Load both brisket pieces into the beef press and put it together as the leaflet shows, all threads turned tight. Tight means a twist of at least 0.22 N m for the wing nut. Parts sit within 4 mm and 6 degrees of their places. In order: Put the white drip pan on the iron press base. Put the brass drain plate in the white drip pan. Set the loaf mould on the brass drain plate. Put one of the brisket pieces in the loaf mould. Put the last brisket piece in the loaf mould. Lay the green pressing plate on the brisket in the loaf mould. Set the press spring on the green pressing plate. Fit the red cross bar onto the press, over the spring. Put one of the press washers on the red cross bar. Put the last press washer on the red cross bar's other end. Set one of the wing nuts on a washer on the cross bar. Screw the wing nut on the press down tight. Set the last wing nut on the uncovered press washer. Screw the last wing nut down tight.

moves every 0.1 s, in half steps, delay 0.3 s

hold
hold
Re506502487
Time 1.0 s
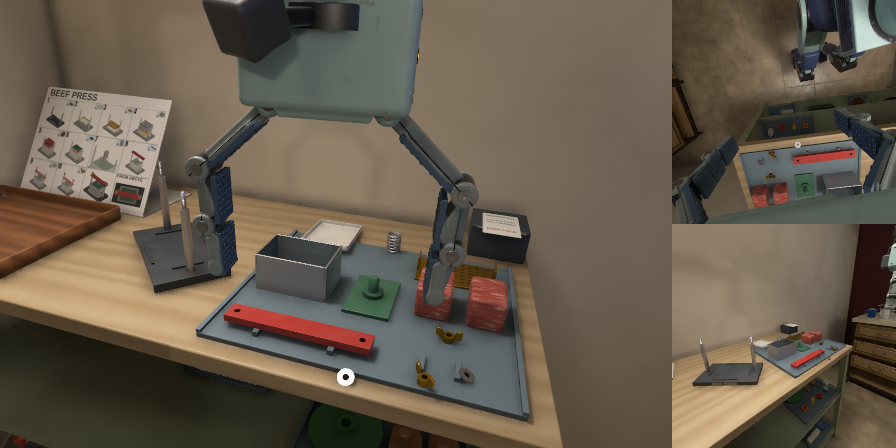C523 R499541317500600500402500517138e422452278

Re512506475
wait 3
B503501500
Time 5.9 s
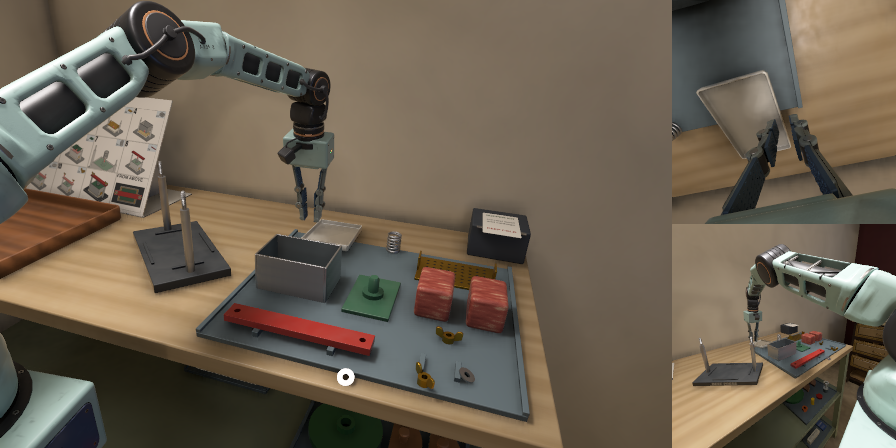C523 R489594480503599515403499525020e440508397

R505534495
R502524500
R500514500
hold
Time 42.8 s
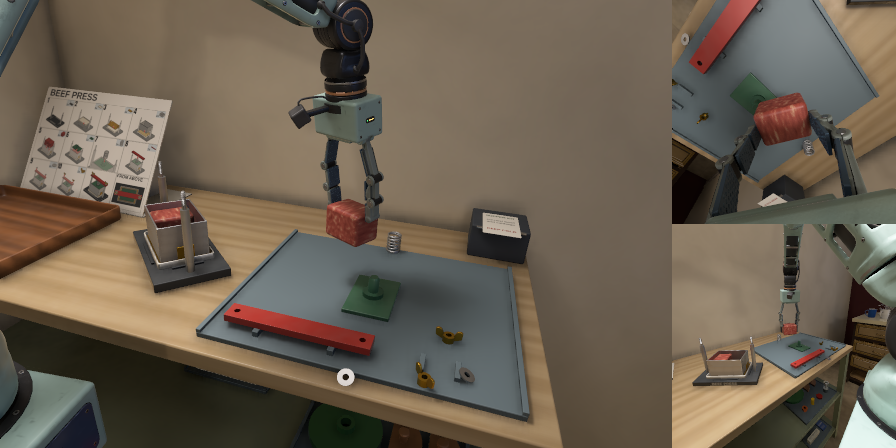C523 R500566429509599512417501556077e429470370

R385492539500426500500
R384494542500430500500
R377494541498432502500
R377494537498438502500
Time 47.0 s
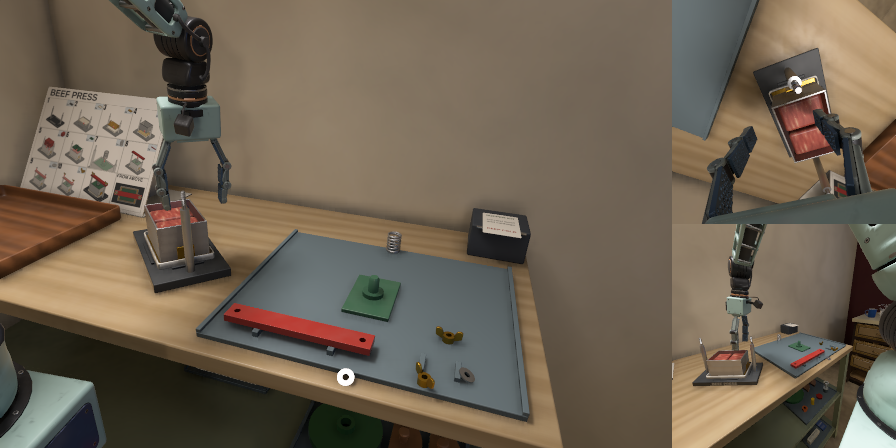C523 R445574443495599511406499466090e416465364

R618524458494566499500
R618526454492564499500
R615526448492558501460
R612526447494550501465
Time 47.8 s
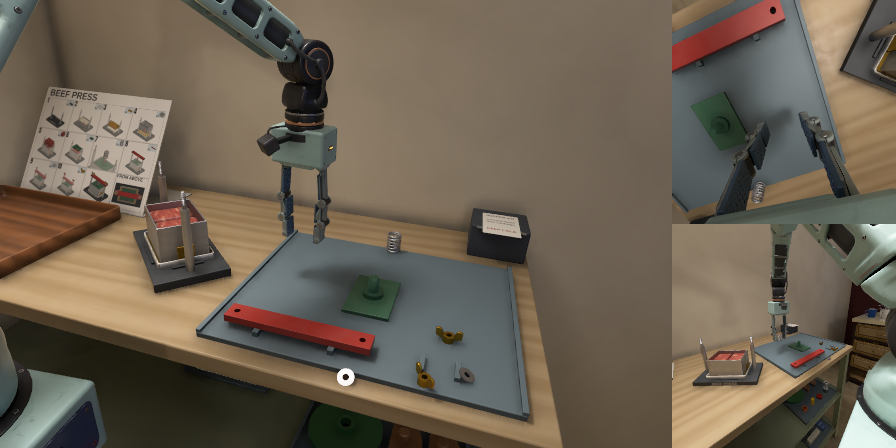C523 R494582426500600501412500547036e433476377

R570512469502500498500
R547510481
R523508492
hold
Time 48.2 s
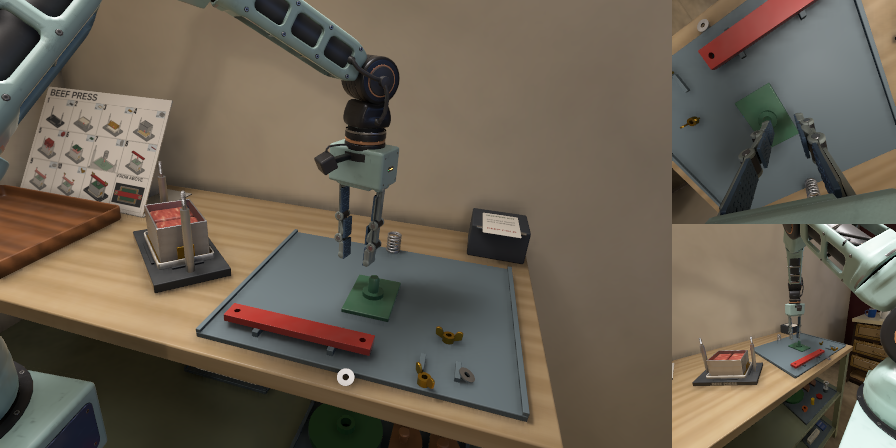C523 R518586415500600501415499553036e446481378

hold
hold
R498512500498500500500
R496526503
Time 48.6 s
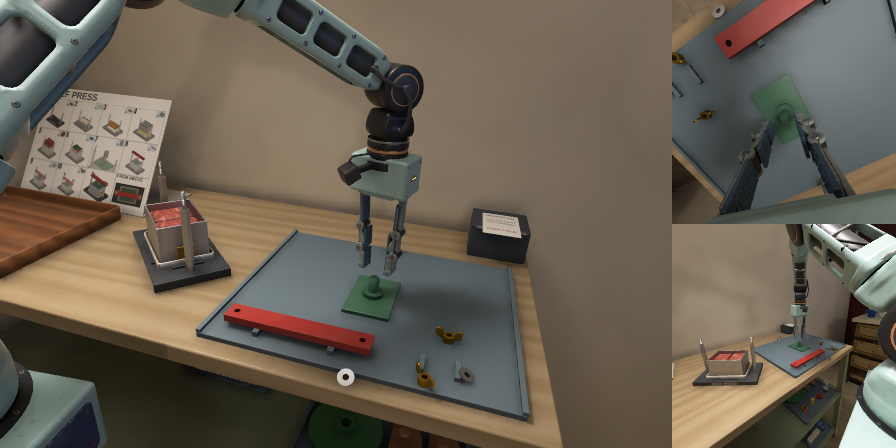C523 R520587414500600501415500553036e448482378

R496538503
R498540500
R500532500
R500522500
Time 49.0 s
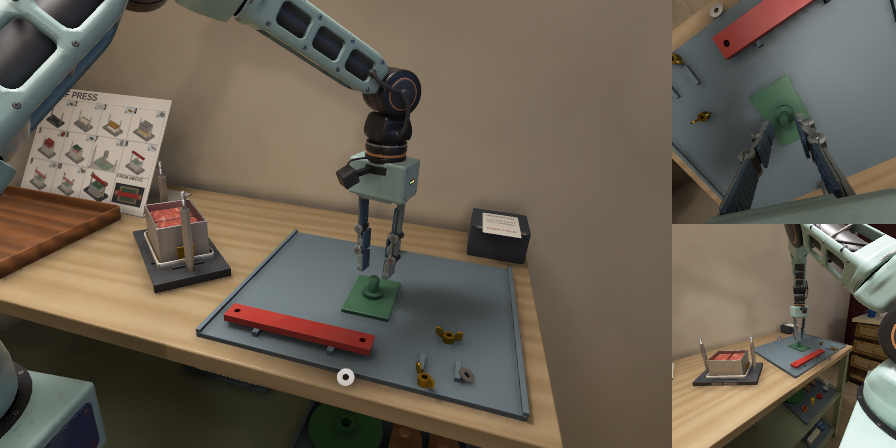C523 R520592415500600500415500553036e449484379

R500512500
hold
hold
R500500500500500500475
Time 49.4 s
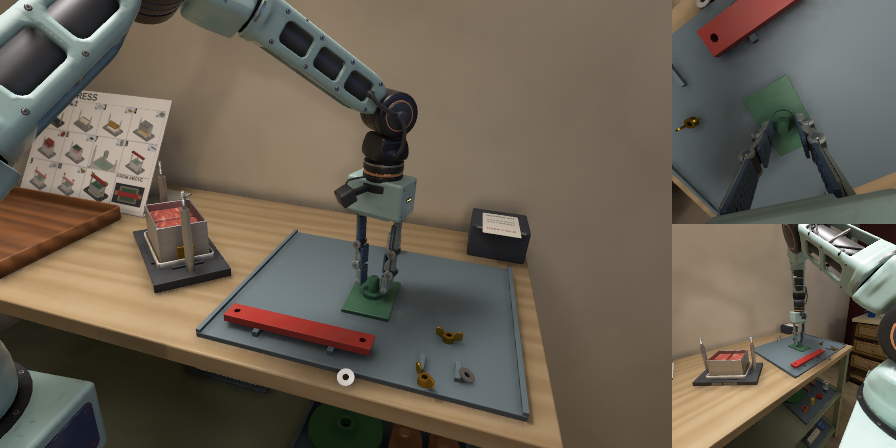C523 R520597415500600500415500553036e450487381

hold
hold
hold
hold
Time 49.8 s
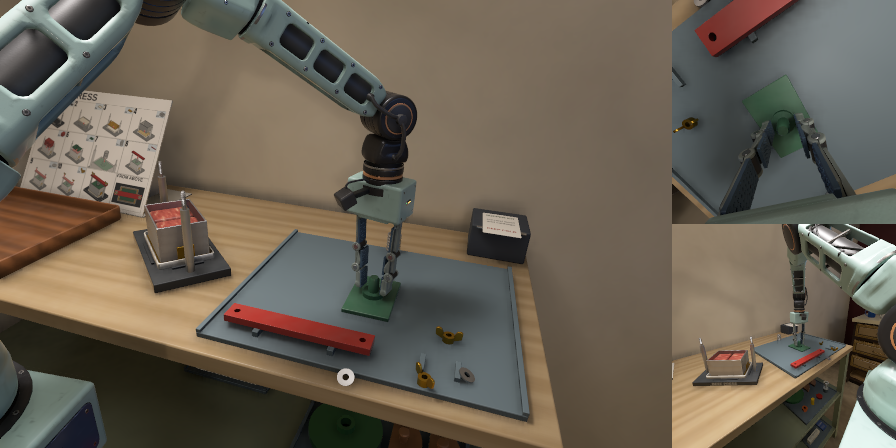C523 R520598415500600500415500553024e450487381

hold
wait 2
R494480501e488494502
R484460503
R459446520
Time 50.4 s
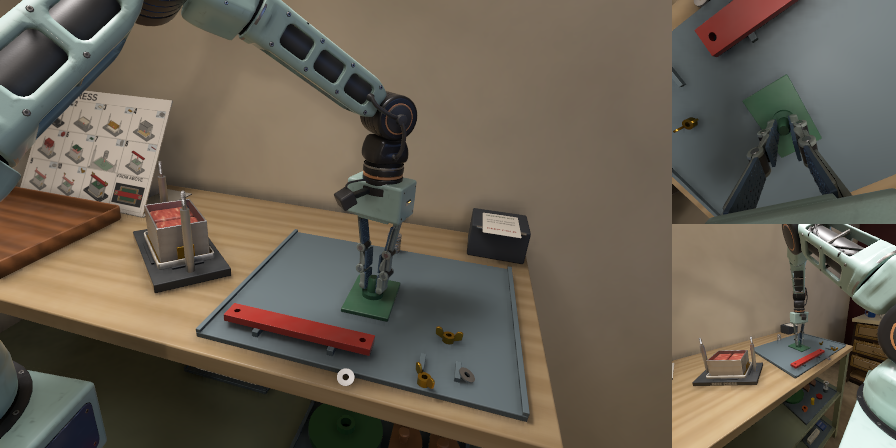C523 R520598415500600500415500553018e450487381

R432444537498496500500
R412446555498484500500
R404452564500470500500
R399458567500456502500
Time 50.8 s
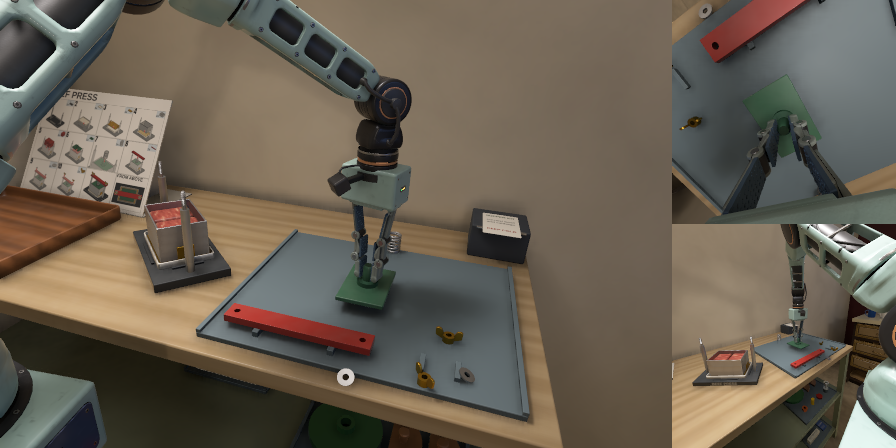C523 R514589417500600501415500553018e442481379

R397462568500446502500
R398468566500440500500
R396470564500440502500e459492497
R394470562500444502500
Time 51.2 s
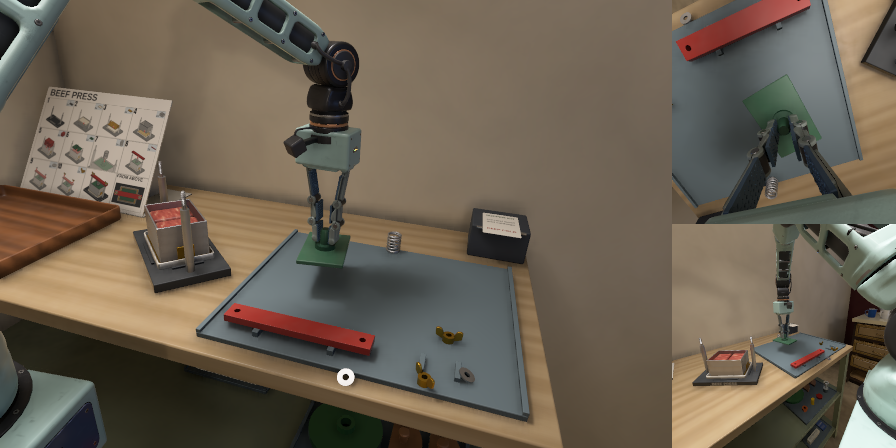C523 R489578433500600500403500523018e430475377

R389472559500450500500
R385474552500464500500
R382478544500480502500
R379484530500492502500
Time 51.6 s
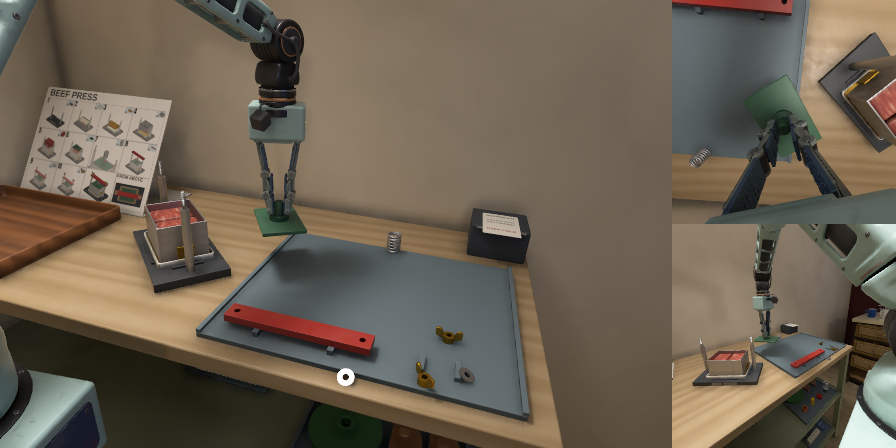C523 R469573445500600500401500486018e421474376

R377490519
R384500501e448490481
R400508486
R427514481
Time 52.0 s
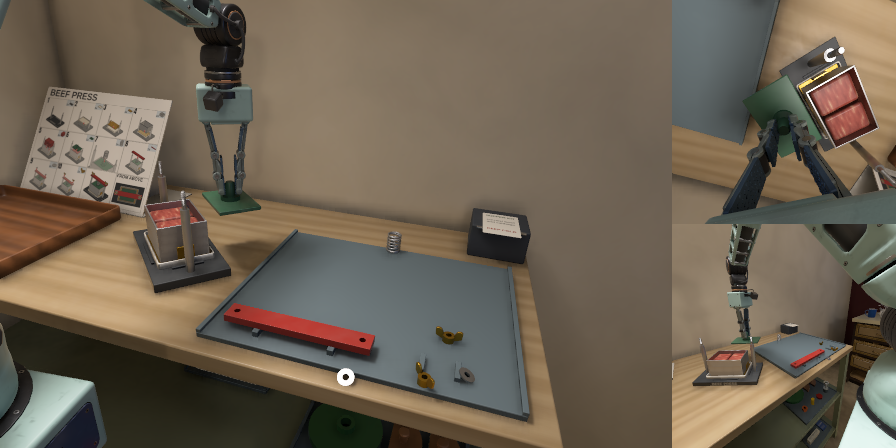C523 R443569453500600499404500472018e412472375

R454516484
R480512491
hold
hold
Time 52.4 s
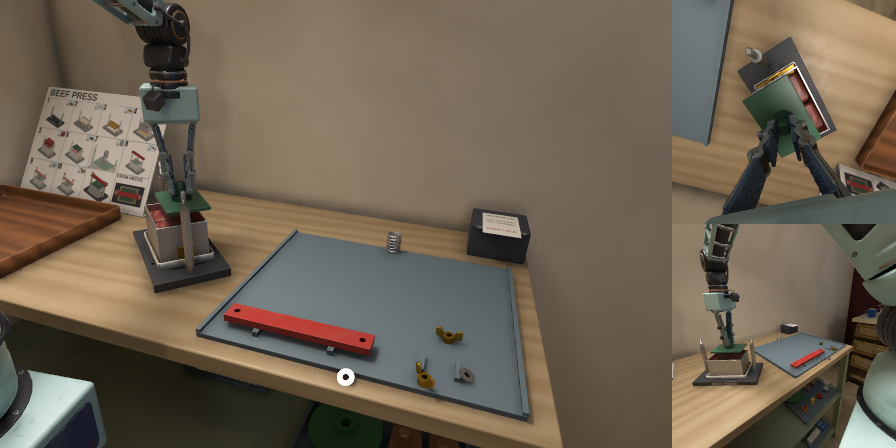C523 R423572450500600500404500472018e404470371

hold
R502512500
R502524500502498500500
R500526500
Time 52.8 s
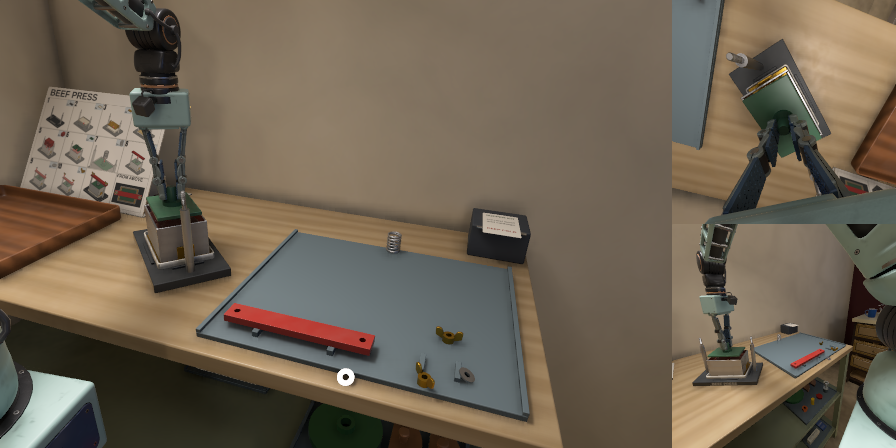C523 R422573450500600500404499472018e404470371

R500518500
R500508500
R500502500
hold
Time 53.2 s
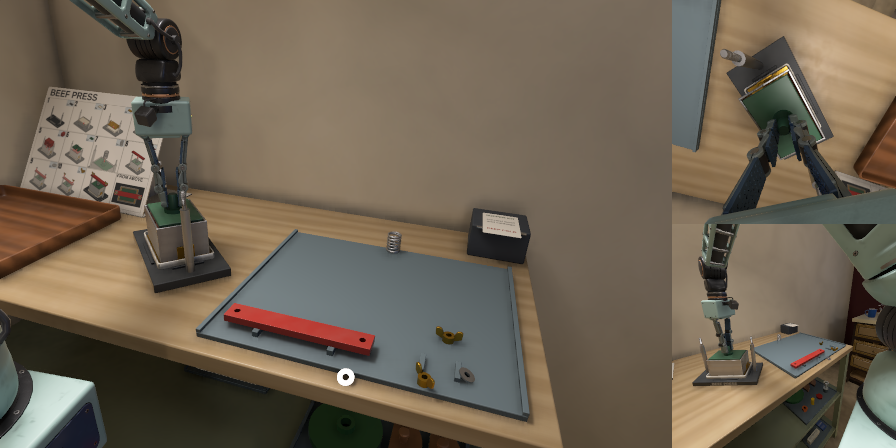C523 R422577450500600500404500471018e404471372

hold
R500500500500500500514
hold
hold
hold
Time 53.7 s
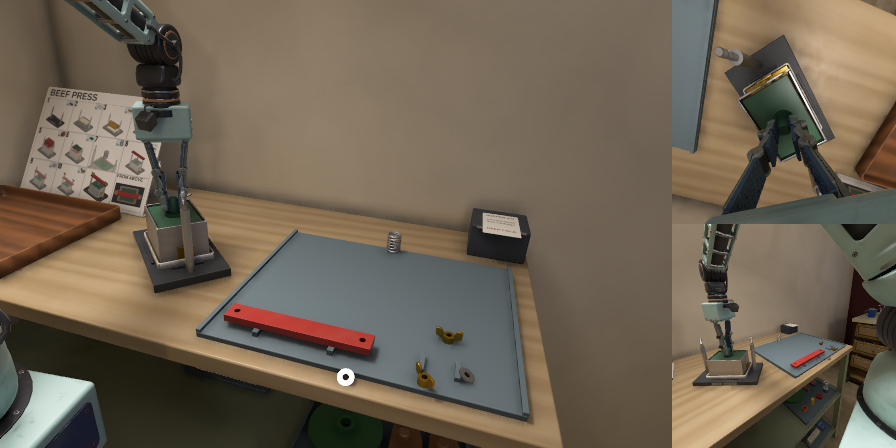C523 R422578450500600500404500471018e404471372

hold
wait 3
R500480500
R502460500
R516448497
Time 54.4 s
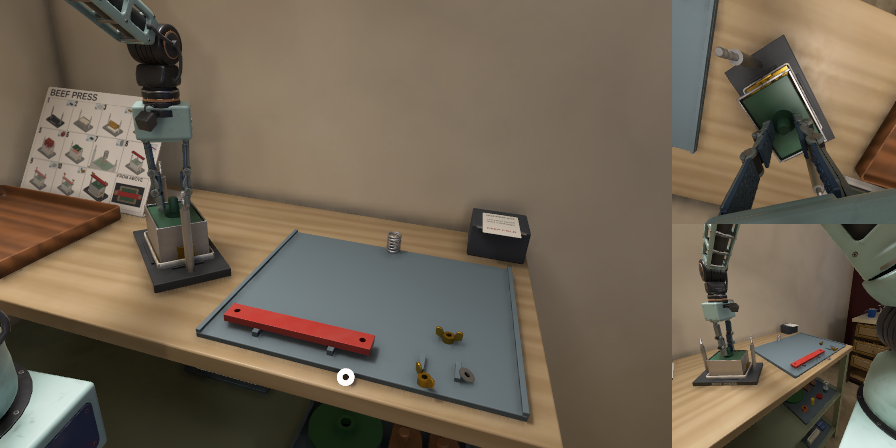C523 R422578450500600500404500471033e404471372

R536452499498496498500
R569472501496486499500
R597496507494474499500
R614512510491462496500
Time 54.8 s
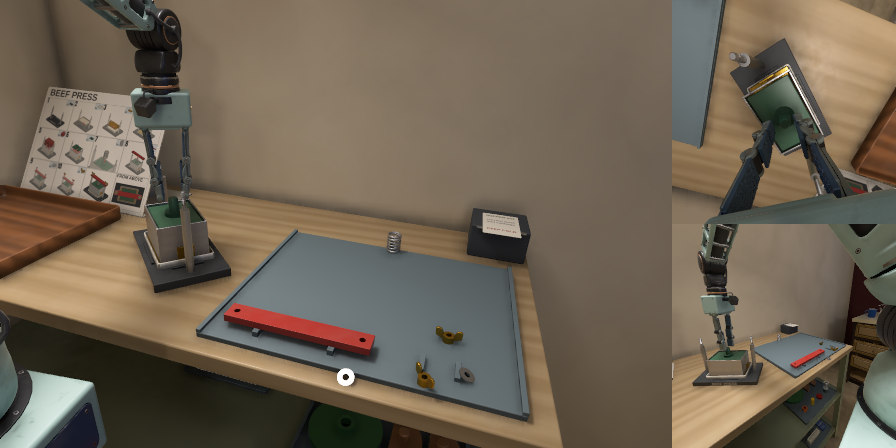C523 R425570449500600500404500471033e406469369

R618522513489452494513e544538549
R621528514488444492500e546544551
R623530514488440490500e549546544
R623528514490436488500
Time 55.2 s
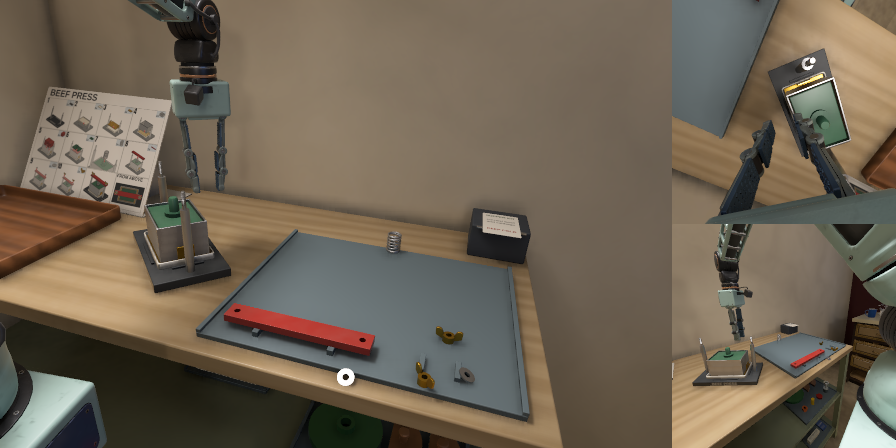C523 R446569451503600495413500450033e416475378

R619528517493434485500
R623528516495432483500
R621526516495434483500
R621524518497436484500
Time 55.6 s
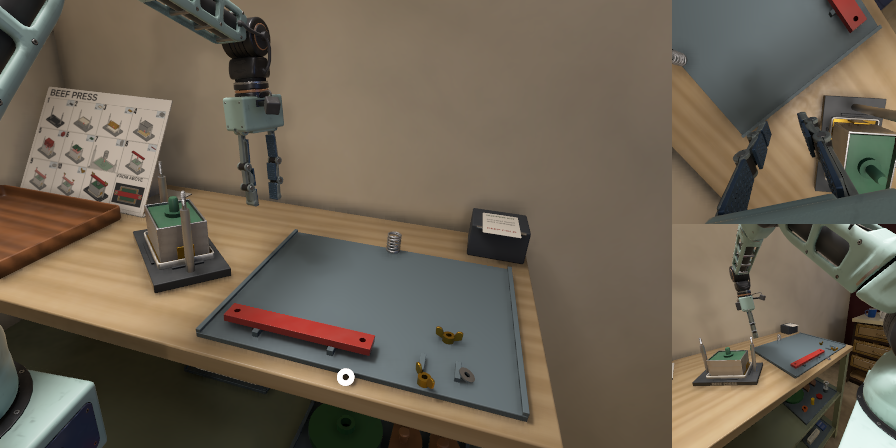C523 R473575455514599490445499417046e427484386

R621524518499440486500
R623522516501446486500
R621520514504454487500
R612518512502468491500
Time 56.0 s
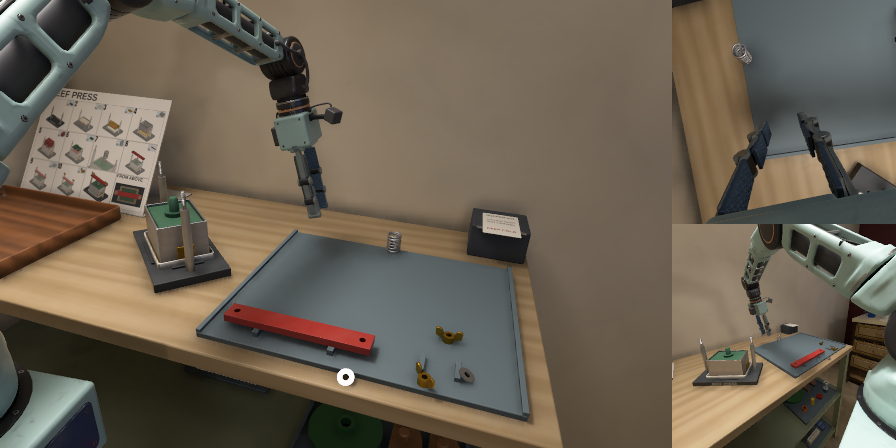C523 R499581458528596497490500400046e439490388

R601514510503480493500e556544504
R573514509
R544512508
R520508507
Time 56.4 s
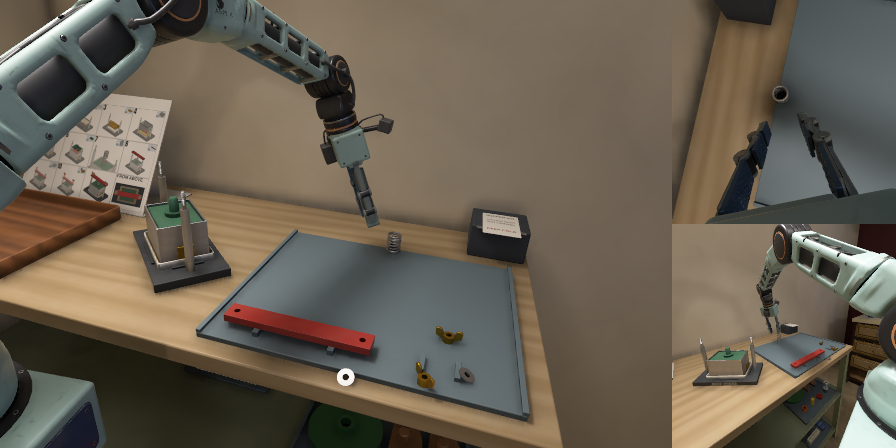C523 R528586461534594507521500402046e453499388

hold
hold
R500500500
R500502500500498500500
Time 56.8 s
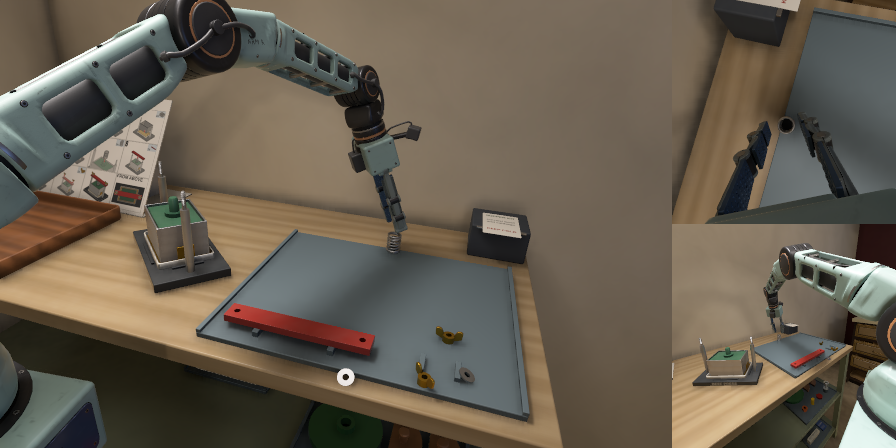C523 R534588462535593508522500402046e457504388

R500512498498500502500
R500526498
R500536498
R500538498500500502500
